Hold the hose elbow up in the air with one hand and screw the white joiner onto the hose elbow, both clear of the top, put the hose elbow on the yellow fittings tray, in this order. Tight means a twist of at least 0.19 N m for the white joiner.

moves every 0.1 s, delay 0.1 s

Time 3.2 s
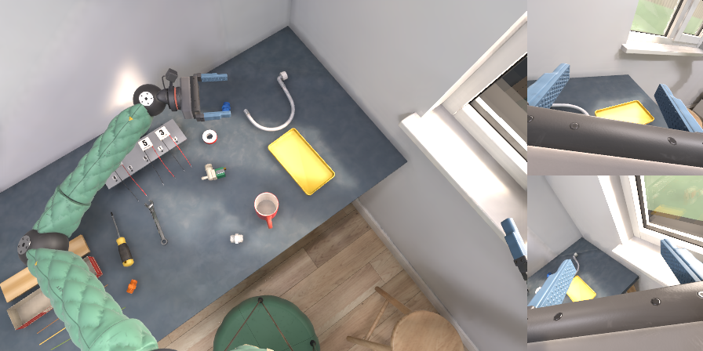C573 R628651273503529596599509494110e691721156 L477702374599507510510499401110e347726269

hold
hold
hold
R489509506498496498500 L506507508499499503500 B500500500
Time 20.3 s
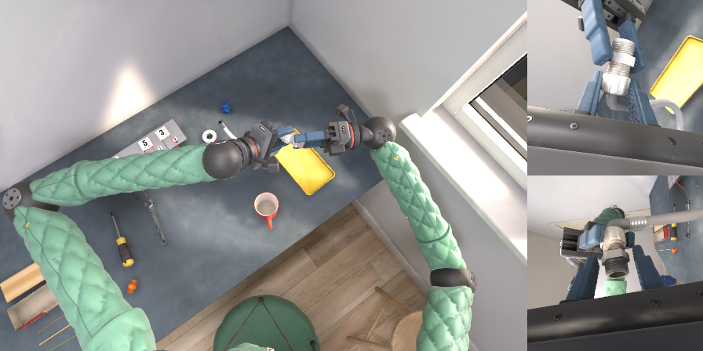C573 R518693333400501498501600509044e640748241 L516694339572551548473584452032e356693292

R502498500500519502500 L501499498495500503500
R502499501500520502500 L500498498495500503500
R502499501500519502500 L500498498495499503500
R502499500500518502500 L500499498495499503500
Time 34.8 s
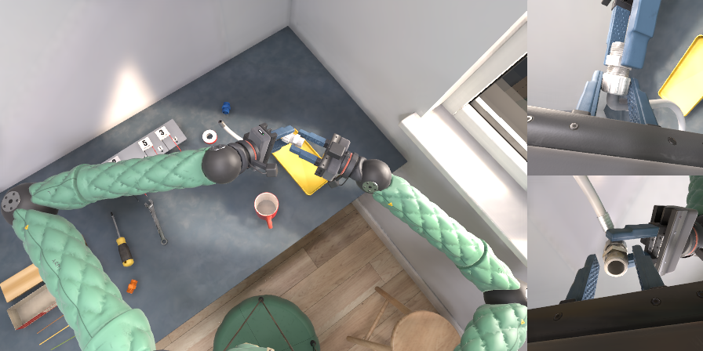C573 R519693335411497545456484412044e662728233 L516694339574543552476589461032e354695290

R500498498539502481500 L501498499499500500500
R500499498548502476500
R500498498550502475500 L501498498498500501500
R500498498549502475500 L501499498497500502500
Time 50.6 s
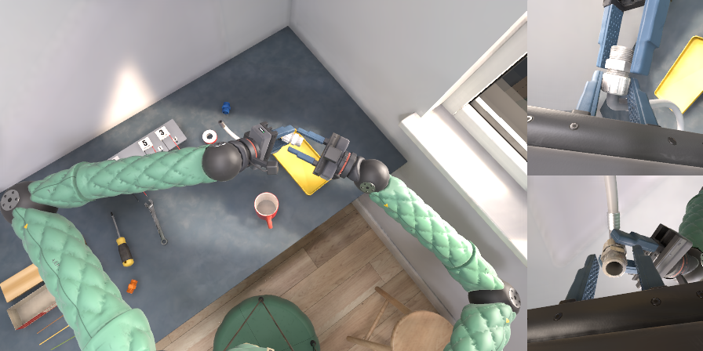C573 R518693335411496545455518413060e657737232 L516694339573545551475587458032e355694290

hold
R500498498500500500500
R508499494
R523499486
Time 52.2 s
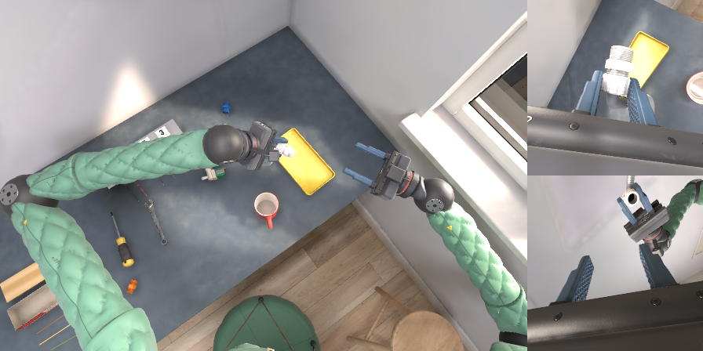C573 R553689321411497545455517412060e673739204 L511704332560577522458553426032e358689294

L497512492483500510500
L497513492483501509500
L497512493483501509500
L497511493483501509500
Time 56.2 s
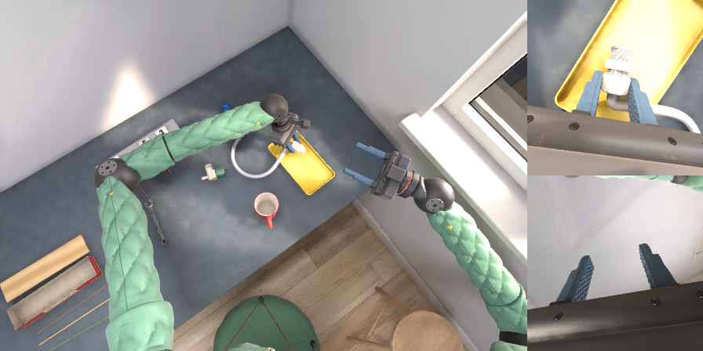C573 R553689321411497545455517412060e673738204 L528775362537590477449500414032e396715313

L500508500
L500504500
L500502499
hold
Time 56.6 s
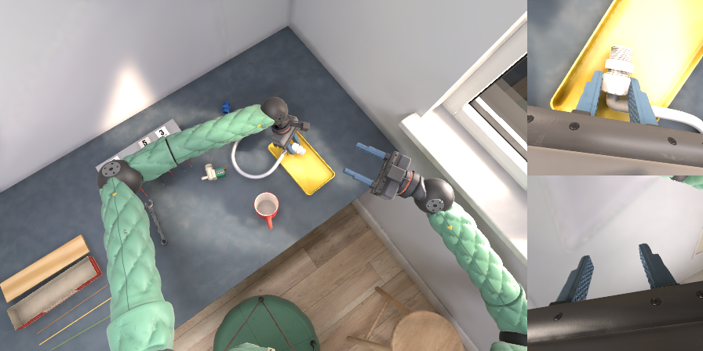C573 R553689321411497545455517412060e673738204 L528778362537590478449500414032e397717313

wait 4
L499498499
hold
hold
hold
L500498499500500500512
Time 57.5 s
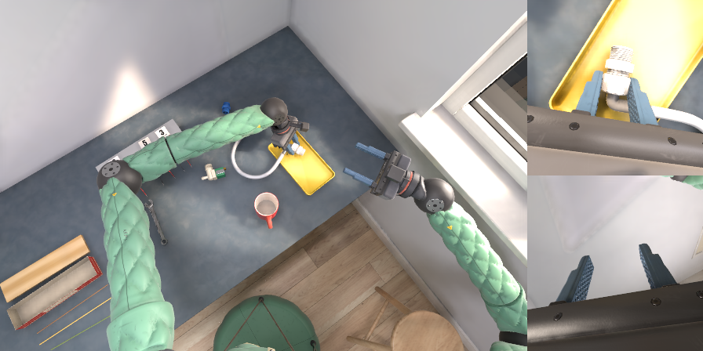C573 R553689321411497545455517412060e673738204 L528778362537590478449500414032e397717312

hold
hold
hold
L498495500
L495487502
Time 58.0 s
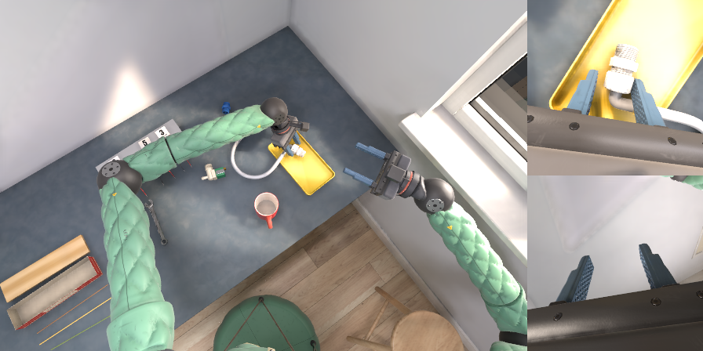C573 R553689321411497545455517412060e673738204 L527778362537590478449500414044e396717312

L491479504
L489473506
L488467507500500500536e497486503
L488462506e497483504
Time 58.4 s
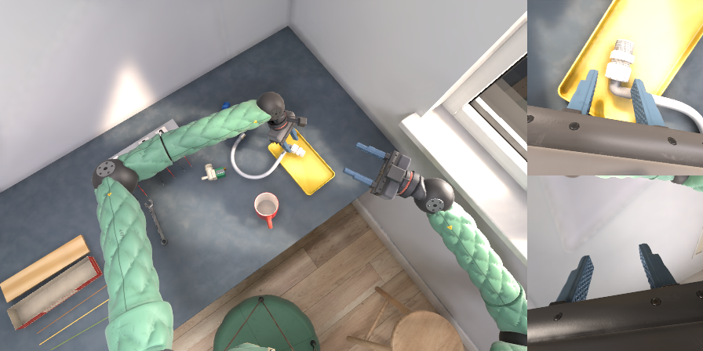C573 R553689321411497545455517412060e673738204 L524769364537590478449500414044e393711313

L488459506
L488458505
L491462504
L493470503
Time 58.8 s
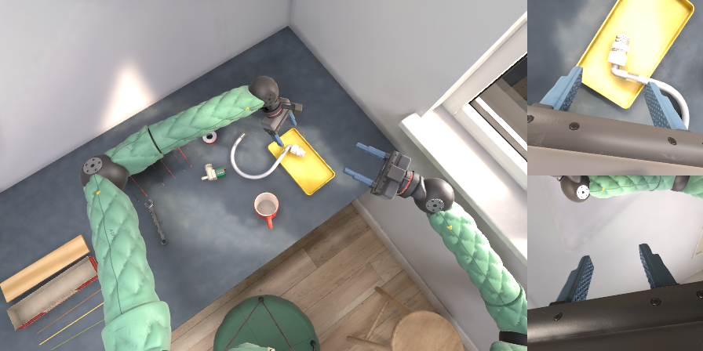C573 R553689321411497545455517412060e674739204 L519752367538590478449500414080e390704313

L496482502
L498491501
L500497499
hold
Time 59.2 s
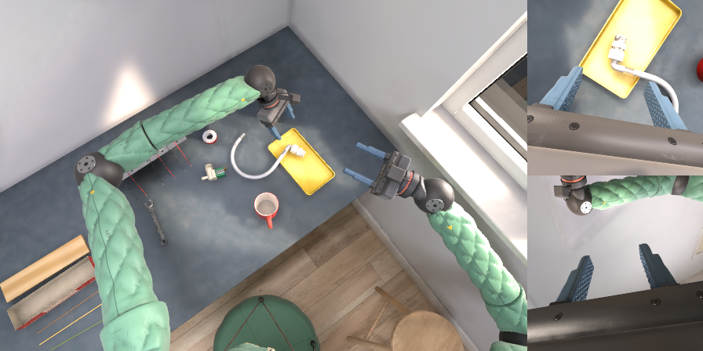C573 R553689321411497545455517412060e674739204 L517746368537590478449500414080e389702313

hold
hold
hold
hold
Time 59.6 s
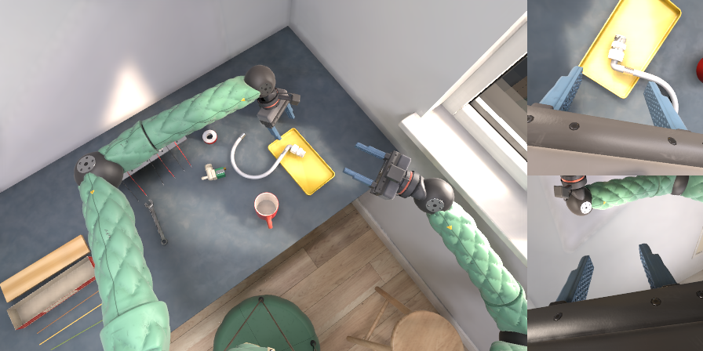C573 R553689321411497545455517412060e674739204 L517746368537590478449500414080e389702313

hold
hold
hold
hold
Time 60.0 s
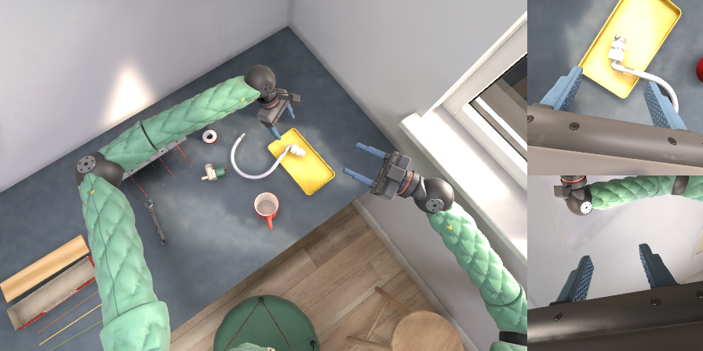C573 R553689321411497545455517412060e674739204 L517746368537590478449500414080e389702313

done
